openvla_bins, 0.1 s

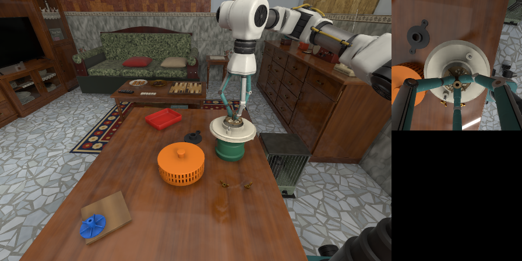R 135 -55 620, -1 83 56, 90 25 -35, 9, tips 0 -10 198, 10 5 199, -10 7 199. Base. Camera 470, 0 -83 -56

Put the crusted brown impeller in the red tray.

128 128 128 128 128 128 20 128 128 128 128 128 128 128 127 128 128 128 128
